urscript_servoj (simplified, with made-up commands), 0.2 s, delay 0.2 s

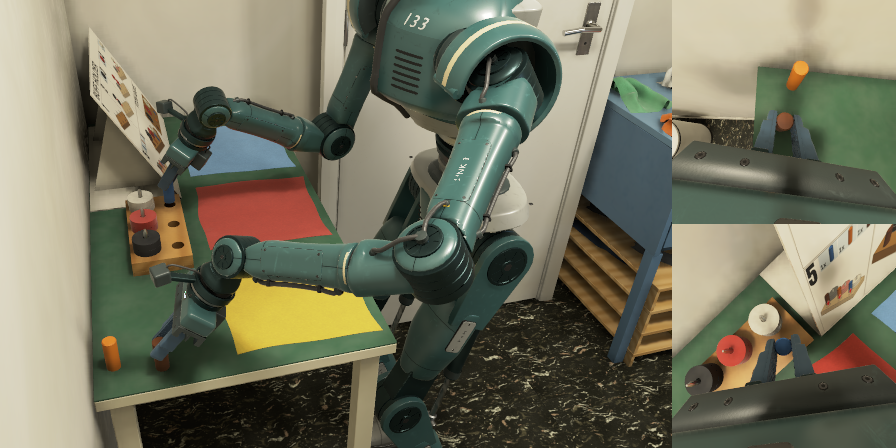R joints 17 2 -15 103 -16 -96 -139, 514 -216 871, 45 -27 -85, -52 -85 0, 21. L joints 56 47 -83 91 -144 45 54, 574 222 829, 60 -12 -79, -17 -99 1, 21. Torso joints 437. Base. Camera 572 1035 1583, -27 -79 -55, -95 30 4
right: servoj([0.2962, 0.0393, -0.2549, 1.7958, -0.2768, -1.6712, -2.4198])
right: rq_move(207)
left: servoj([0.9861, 0.8149, -1.4521, 1.5948, -2.5162, 0.7901, 0.9370])
left: rq_move(207)
set_torso([0.437])
set_base([0.000, 0.000, 0.0000])

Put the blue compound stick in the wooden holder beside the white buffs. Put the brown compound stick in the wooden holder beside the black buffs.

right: servoj([0.2894, 0.0281, -0.2417, 1.7891, -0.2872, -1.6564, -2.4316])
right: rq_move(218)
left: servoj([0.9853, 0.8144, -1.4521, 1.5941, -2.5171, 0.7892, 0.9375])
left: rq_move(218)
set_base([0.000, 0.000, -0.0003])
